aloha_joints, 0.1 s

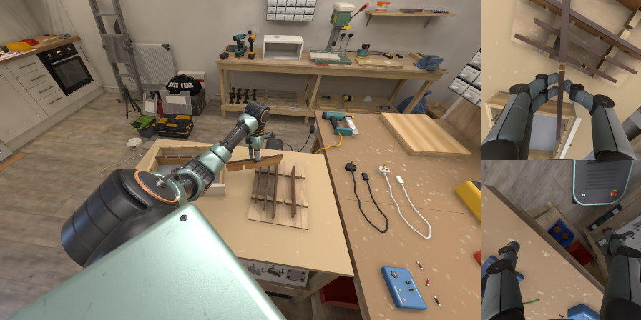R joints -33 6 142 1 -108 -87, 237 -263 61, 2 -7 -100, -1 100 -7, 126, tips 0 -75 146, 12 74 147, -12 74 147. L joints 29 33 82 32 -111 55, 531 452 147, 2 -1 -100, -51 -86 0, 2, tips 0 10 145, 12 -9 146, -12 -9 146. Torso joints 817. Base. Head 49 45. Camera 106 62 721, 46 53 -71, 75 -66 0
[0.505, 0.579, 1.436, 0.552, -1.945, 0.962, 0.02, 0.000, 0.010, 0.145, 0.012, -0.009, 0.146, -0.012, -0.009, 0.146, -0.567, 0.102, 2.470, 0.013, -1.887, -1.521, 1.00, 0.000, -0.075, 0.146, 0.012, 0.074, 0.147, -0.012, 0.074, 0.147, 0.817, 0.000, 0.000, 0.000, 0.854, 0.789]

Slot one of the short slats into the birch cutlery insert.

[0.426, 0.707, 1.469, 0.695, -1.894, 0.625, 0.00, 0.000, -0.009, 0.135, 0.012, 0.007, 0.138, -0.012, 0.007, 0.139, -0.568, 0.103, 2.470, 0.014, -1.887, -1.520, 1.00, 0.000, -0.075, 0.146, 0.012, 0.074, 0.147, -0.012, 0.074, 0.147, 0.817, 0.000, 0.000, 0.000, 0.853, 0.789]
